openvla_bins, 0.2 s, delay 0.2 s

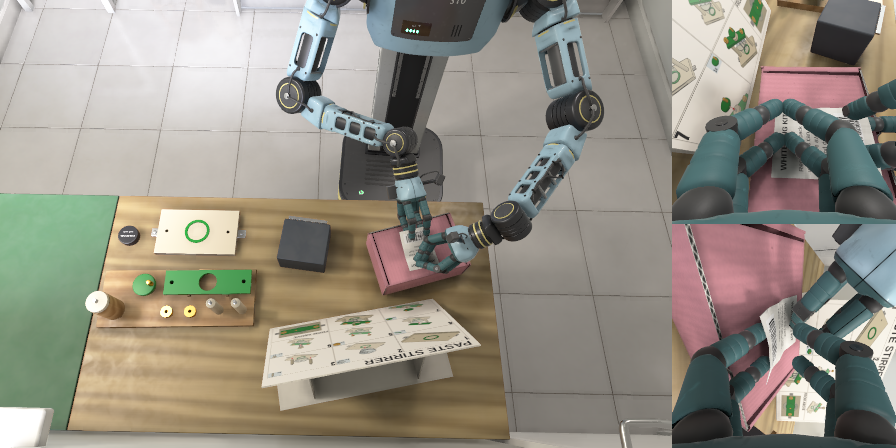R 197 18 1097, 21 96 17, 13 15 -98, 21, tips 19 -21 131, 19 16 131, -19 16 131, -19 -21 131. L 209 88 1074, -77 43 48, -27 -89 37, 0, tips 19 5 130, 19 -8 131, -19 -6 130, -19 7 130. Base. Camera 1136, 0 -38 -93

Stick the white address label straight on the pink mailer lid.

128 127 129 128 128 128 32 128 128 128 128 128 128 128 128 128 128 128 128 128 128 128 128 128 128 0 128 128 128 128 128 128 128 128 128 128 128 128 128 128 128
